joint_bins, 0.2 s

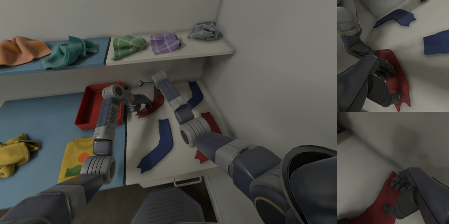R joints -15 57 -3 35 -12 -55 23, 727 -54 777, 4 0 -100, 100 -4 4, 42, tips 15 17 124, 21 74 125, 4 74 126, -12 76 122, -27 77 109. L joints -3 41 -8 64 33 -78 -48, 594 41 776, 1 -1 -100, -51 86 -1, 42, tips 15 -18 124, 21 -75 125, 4 -75 125, -12 -75 122, -27 -77 109. Torso joints 511. Base. Head -10 52. Camera 111 -17 1365, 60 -10 -79, -17 -98 0

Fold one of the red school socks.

128 125 128 133 128 126 128 91 128 129 128 128 125 128 128 125 128 128 125 128 128 125 128 127 129 128 126 128 130 128 91 128 126 128 128 131 128 128 132 128 128 131 128 128 131 128 128 128 128 128 128 128
